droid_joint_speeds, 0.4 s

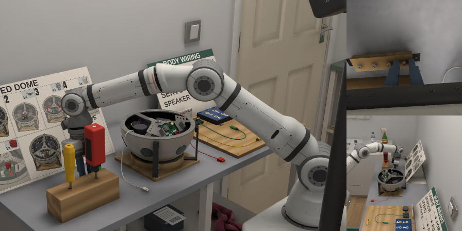R joints -39 49 61 7 78 -143, 554 436 31, -18 0 -98, 0 -100 0, 18. Torso joints 387. Base. Camera -587 1224 795, 65 -65 -38, -70 -72 3

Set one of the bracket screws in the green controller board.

[0.00, 0.00, -0.01, 0.00, 0.01, 0.00, 1.00, 0.000, 0.000, 0.000, 0.000]
